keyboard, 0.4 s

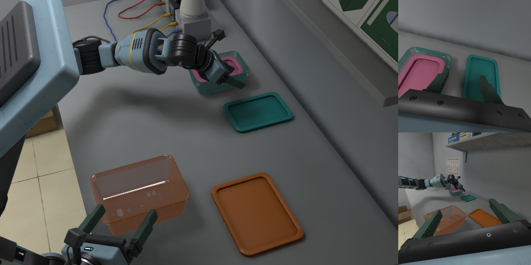R -141 777 572, 39 7 92, 88 -32 -35, 110. L 104 947 1197, 71 65 27, 34 1 -94, 69. Camera 1842, 0 70 71, 100 0 0

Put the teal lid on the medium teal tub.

L> d32 f19 s58 i1 l2
